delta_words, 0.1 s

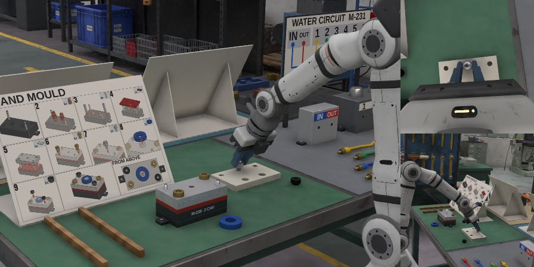R 114 579 1620, -32 84 43, 81 0 59, 23. Base. Camera 624, 0 30 95, 100 -1 0

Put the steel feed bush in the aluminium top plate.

R left 1 up 15 near 1 tipaway 0 close 23 B500500500
